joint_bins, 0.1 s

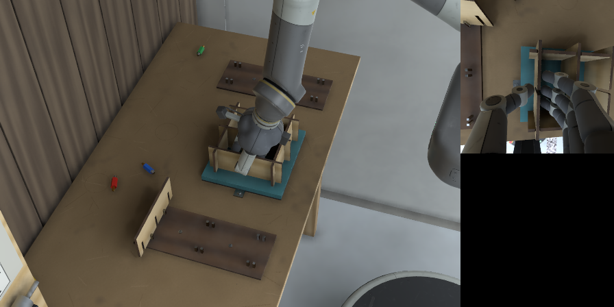R joints -15 52 -5 121 29 -13 74, 556 50 939, 31 -8 -95, 7 -99 11, 11, tips 0 -18 175, 30 17 178, 0 17 177, -30 17 177. Torso joints 995. Base. Camera 131 965 2083, 30 -59 -74, -91 -42 -3

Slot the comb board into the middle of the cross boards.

127 124 127 130 128 130 127 36 128 128 128 128 128 128 128 128 128 128 128 128 128 128 128 128
